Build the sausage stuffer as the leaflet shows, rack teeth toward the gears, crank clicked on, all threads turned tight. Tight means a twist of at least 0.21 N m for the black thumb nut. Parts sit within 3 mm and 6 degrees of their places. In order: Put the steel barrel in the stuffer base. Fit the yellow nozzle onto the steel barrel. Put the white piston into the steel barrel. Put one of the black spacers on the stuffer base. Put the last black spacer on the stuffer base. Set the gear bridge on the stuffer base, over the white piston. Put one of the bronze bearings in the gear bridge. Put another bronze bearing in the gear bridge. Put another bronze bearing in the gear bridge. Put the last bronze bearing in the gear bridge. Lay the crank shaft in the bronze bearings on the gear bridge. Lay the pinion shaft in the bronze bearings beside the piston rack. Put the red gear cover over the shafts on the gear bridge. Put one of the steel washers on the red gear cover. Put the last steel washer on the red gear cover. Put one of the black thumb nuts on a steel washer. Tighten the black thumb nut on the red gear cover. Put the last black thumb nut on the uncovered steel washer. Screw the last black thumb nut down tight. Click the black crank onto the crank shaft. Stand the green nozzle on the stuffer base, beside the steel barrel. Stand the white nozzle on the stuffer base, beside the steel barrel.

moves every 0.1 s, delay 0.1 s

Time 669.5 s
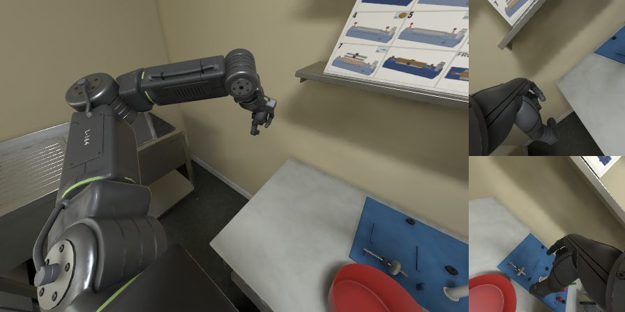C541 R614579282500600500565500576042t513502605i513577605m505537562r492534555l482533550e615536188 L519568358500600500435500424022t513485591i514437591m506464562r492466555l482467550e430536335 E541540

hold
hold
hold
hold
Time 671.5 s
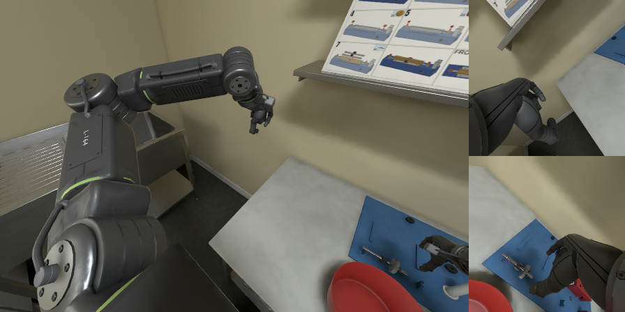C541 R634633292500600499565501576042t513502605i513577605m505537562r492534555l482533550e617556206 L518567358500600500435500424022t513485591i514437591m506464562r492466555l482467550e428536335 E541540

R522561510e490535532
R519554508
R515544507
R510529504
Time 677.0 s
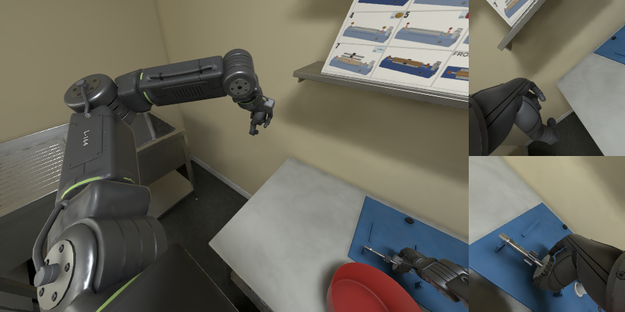C541 R643667297500600500566500575026t512514604i511567605m506538553r492535548l482534543e611578222 L518568358500600500435500424022t513485591i514437591m506464562r492466555l482467550e428537335 E541540

hold
hold
hold
hold
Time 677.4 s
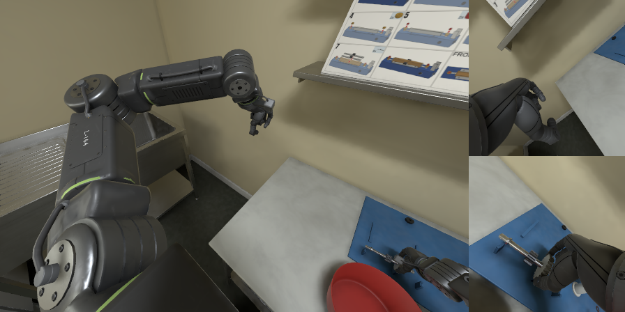C541 R643666297500600500566500575026t512514604i511567605m506538553r492535548l482534543e612577221 L518568358500600500435499424022t513485591i514437591m506464562r492466555l482467550e428537335 E541540

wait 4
R498486500502500499500
R497472500504500498500
R495454501507499496500
R494442501509499495500e512475473
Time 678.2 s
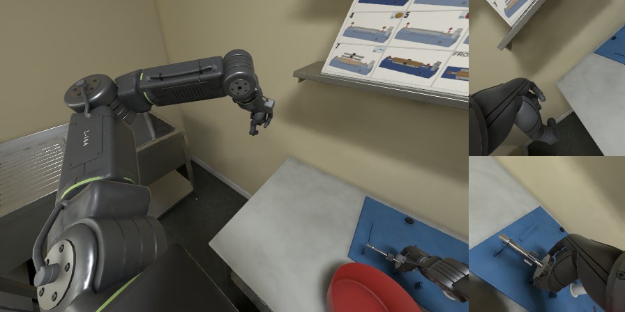C541 R643662297502600502566497575026t512514604i511567605m506538553r492535548l482534543e613575219 L518568358500600500435499424022t513485591i514437591m506464562r492466555l482467550e428537334 E541540

R493434502510499495500
R493431502510498495500
R493431503510498495500
R494431503510498494500e505474477
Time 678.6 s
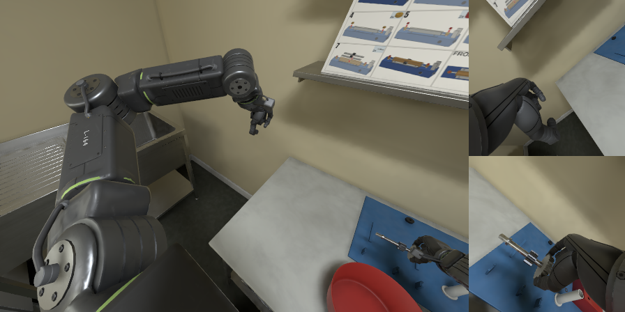C541 R641641299508599513565485575026t512514604i511567605m506538553r492535548l482534543e616567210 L518568358500600500435499424022t513485591i514437591m506464562r492466555l482467550e428537335 E541540

R494431502510499494500 Le502500501
R493432502510499495500t502539485r499501499l500501500
R494438502509499495500
R495450501507499496500
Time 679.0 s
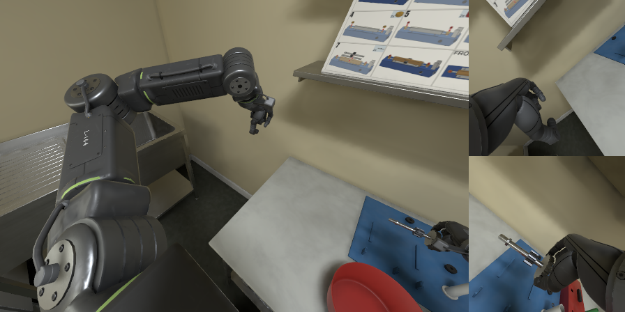C541 R639619300514596524562473574026t511514604i511567605m506538553r491536547l482535543e618558202 L518568358500600500435499424022t513485591i514437591m506464562r492466555l482467550e428537335 E541540

R496467501
hold
Rt507539485
hold
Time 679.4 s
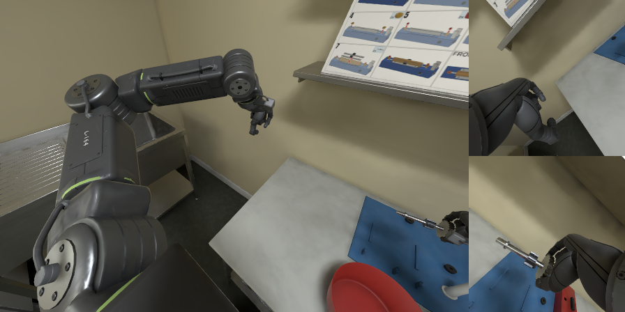C541 R638609301516595528561468573026t508514604i512567605m506538553r491536547l481535543e618555198 L518568358500600500435499424022t513485591i514437591m506464562r492466555l482467550e428537335 E541540

hold
hold
B500499500
B500495500
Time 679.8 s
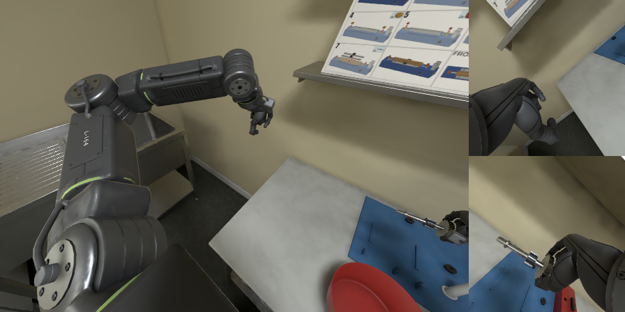C541 R638609301516595528561468573026t509514604i512567605m506538553r491536547l481535543e618555198 L518568358500600500435499424022t513485591i514437591m506464562r492466555l482467550e428537335 E541540

B500488500
B500482500
B501476500
B501470500
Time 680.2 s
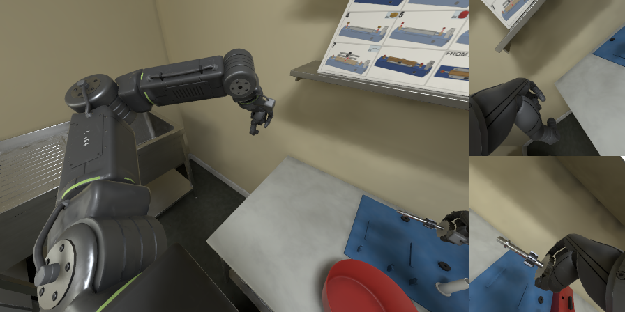C541 R639608301516595528561468573026t510514604i512567605m506538553r491536547l481535543e617555198 L519568358500600499435499424022t513485591i514437591m506464562r492466555l482467550e428537335 E541540

R501499498t507539485 B500465500
B500460499
B501455499
B501450499
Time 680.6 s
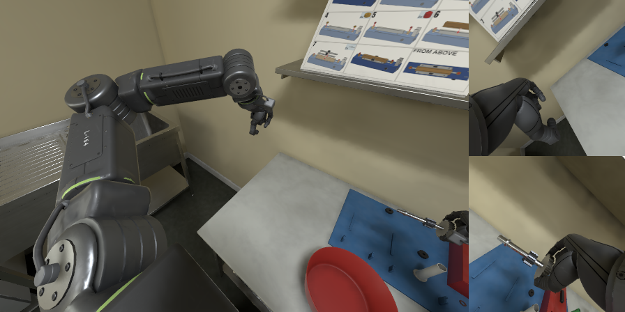C541 R639608301516595528561468573026t511514604i512566605m506538553r491536547l481535543e616555199 L519568358500600500435499424022t513485591i514437591m506464562r492466555l482467550e427537336 E541540

B501446500
B501442500
B501438499
B501435499
